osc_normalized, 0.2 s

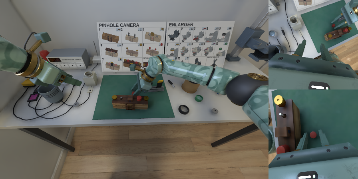R 575 18 22, -6 50 -86, 99 11 0, 37. L 487 249 193, 46 -28 -84, -53 -85 0, 49. Base. Head 2 49. Camera 205 3 472, 65 2 -76, 4 -100 0

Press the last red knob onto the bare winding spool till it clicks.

[0.000, 0.005, -0.015, 0.000, 0.000, 0.000, 0.32, 0.000, 0.000, 0.000, 0.000, 0.000, 0.000, 0.10, 0.000, 0.000, 0.000, 0.000, 0.000]
